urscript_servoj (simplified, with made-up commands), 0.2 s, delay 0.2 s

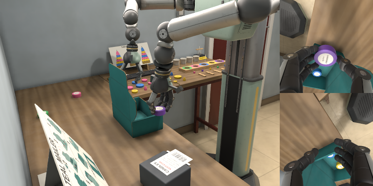R joints 92 43 -104 110 -69 -8 6, 519 -177 156, 14 9 -99, -86 51 -7, 38, tips 0 -28 145, 23 27 146, 0 27 146, -23 27 146. L joints 90 36 -106 93 -66 1 -17, 564 168 132, 5 -13 -99, 96 29 1, 49, tips 0 32 145, 23 -27 147, 0 -35 147, -23 -25 146. Torso joints 832. Base. Camera 1042 947 566, -42 -83 -37, -88 47 -5
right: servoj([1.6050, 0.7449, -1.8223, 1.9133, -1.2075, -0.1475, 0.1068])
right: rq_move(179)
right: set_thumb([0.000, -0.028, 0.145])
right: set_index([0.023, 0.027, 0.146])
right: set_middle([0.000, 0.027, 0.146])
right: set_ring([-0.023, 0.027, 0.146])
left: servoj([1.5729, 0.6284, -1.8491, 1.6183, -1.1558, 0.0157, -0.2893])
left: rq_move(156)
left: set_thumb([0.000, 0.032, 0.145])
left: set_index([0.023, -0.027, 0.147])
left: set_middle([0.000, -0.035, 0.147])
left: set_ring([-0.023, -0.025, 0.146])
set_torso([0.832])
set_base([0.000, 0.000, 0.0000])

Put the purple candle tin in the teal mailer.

right: servoj([1.6045, 0.7462, -1.8225, 1.9152, -1.2068, -0.1490, 0.1072])
right: set_ring([-0.023, 0.027, 0.147])
left: servoj([1.5865, 0.3607, -1.8694, 1.4816, -1.1679, 0.0870, -0.4126])
left: rq_move(187)
left: set_thumb([0.000, 0.018, 0.141])
left: set_index([0.023, -0.021, 0.145])
left: set_middle([0.000, -0.022, 0.145])
left: set_ring([-0.023, -0.021, 0.145])
set_base([0.000, 0.000, 0.0003])
